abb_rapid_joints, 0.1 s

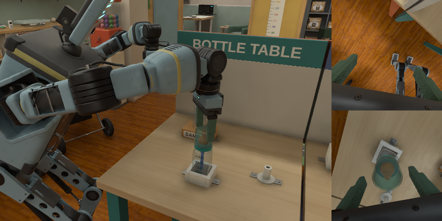R joints 146 33 -105 72 -71 93 22, 614 -246 176, 1 1 -100, -26 96 0, 82. L joints 150 70 -94 122 111 -104 55, 399 328 183, 0 0 -100, 0 -100 0, 110. Torso joints 330. Base. Camera 530 -936 540, -4 91 -40, 100 5 1
T_ROB_R: MoveAbsJ [145.6,33.2,-104.9,72.3,-71.2,93.4,22.0], vmax, fine, tool0;
T_ROB_R: g_MoveTo 82.4;
T_ROB_L: MoveAbsJ [150.5,69.6,-94.1,122.1,110.6,-103.5,54.7], vmax, fine, tool0;
T_ROB_L: g_MoveTo 110.0;
Set_torso [330.2];
Set_base [0.0,0.0,0.0];

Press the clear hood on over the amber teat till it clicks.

T_ROB_R: MoveAbsJ [149.7,33.2,-104.1,72.3,-69.0,97.5,22.4], vmax, fine, tool0;
T_ROB_L: MoveAbsJ [150.6,69.6,-94.0,122.1,110.7,-103.6,54.8], vmax, fine, tool0;
Set_base [-0.1,0.0,0.0];
